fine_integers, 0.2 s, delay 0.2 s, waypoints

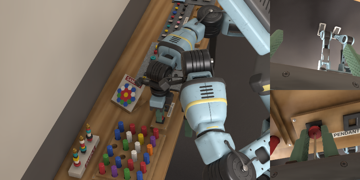R 517 80 860, 0 0 -100, 1 -100 0, 23. L 355 293 1093, 0 0 -100, 0 -100 0, 110. Base. Camera 187 1230 2040, 26 -71 -66, -95 -30 -5
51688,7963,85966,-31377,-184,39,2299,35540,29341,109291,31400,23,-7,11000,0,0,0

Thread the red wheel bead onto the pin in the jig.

51691,7940,86007,-31389,-189,58,2900,35540,29268,109309,31400,23,-7,11000,22,-2,3
